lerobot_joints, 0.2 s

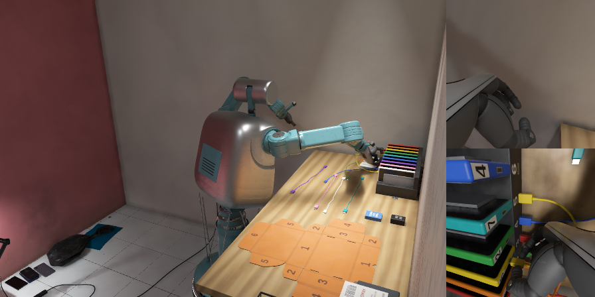R joints 119 36 -125 85 -135 46 92, 765 -299 82, 98 -21 -4, -3 5 -100, 8, tips 17 30 107, 18 61 109, 6 45 63. L joints 141 31 -112 129 -113 96 -7, 549 153 189, 57 -25 -79, -40 -92 0, 10, tips 17 -29 106, 17 -65 108, 6 -43 74. Torso joints 154. Base. Camera -854 -1411 804, 47 81 -34, 85 -52 -5
{"right_j1.pos": 118.9, "right_j2.pos": 36.0, "right_j3.pos": -124.8, "right_j4.pos": 84.7, "right_j5.pos": -135.1, "right_j6.pos": 45.8, "right_j7.pos": 91.9, "right_grip.pos": 9, "right_thumb_x.pos": 17.1, "right_thumb_y.pos": 29.8, "right_thumb_z.pos": 107.2, "right_index_x.pos": 18.2, "right_index_y.pos": 61.5, "right_index_z.pos": 108.8, "right_middle_x.pos": 6.3, "right_middle_y.pos": 44.8, "right_middle_z.pos": 63.0, "left_j1.pos": 141.0, "left_j2.pos": 31.3, "left_j3.pos": -112.1, "left_j4.pos": 128.8, "left_j5.pos": -113.1, "left_j6.pos": 95.9, "left_j7.pos": -7.0, "left_grip.pos": 11, "left_thumb_x.pos": 17.4, "left_thumb_y.pos": -28.9, "left_thumb_z.pos": 106.5, "left_index_x.pos": 17.4, "left_index_y.pos": -65.1, "left_index_z.pos": 107.8, "left_middle_x.pos": 6.4, "left_middle_y.pos": -43.2, "left_middle_z.pos": 74.3, "t1.pos": 153.5, "forward.pos": 0.0, "left.pos": 0.0, "turn_left.pos": 0.0}

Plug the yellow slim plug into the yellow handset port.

{"right_j1.pos": 118.8, "right_j2.pos": 36.6, "right_j3.pos": -125.1, "right_j4.pos": 86.5, "right_j5.pos": -139.0, "right_j6.pos": 45.7, "right_j7.pos": 92.3, "right_grip.pos": 7, "right_thumb_x.pos": 17.1, "right_thumb_y.pos": 31.3, "right_thumb_z.pos": 106.2, "right_index_x.pos": 17.7, "right_index_y.pos": 62.5, "right_index_z.pos": 108.3, "right_middle_x.pos": 6.3, "right_middle_y.pos": 43.2, "right_middle_z.pos": 71.3, "left_j1.pos": 140.9, "left_j2.pos": 31.3, "left_j3.pos": -112.1, "left_j4.pos": 128.8, "left_j5.pos": -113.0, "left_j6.pos": 95.9, "left_j7.pos": -7.0, "left_grip.pos": 11, "left_thumb_x.pos": 17.4, "left_thumb_y.pos": -28.8, "left_thumb_z.pos": 106.5, "left_index_x.pos": 17.2, "left_index_y.pos": -65.4, "left_index_z.pos": 108.3, "left_middle_x.pos": 6.4, "left_middle_y.pos": -43.3, "left_middle_z.pos": 74.5, "t1.pos": 153.5, "forward.pos": 0.0, "left.pos": 0.1, "turn_left.pos": 0.0}
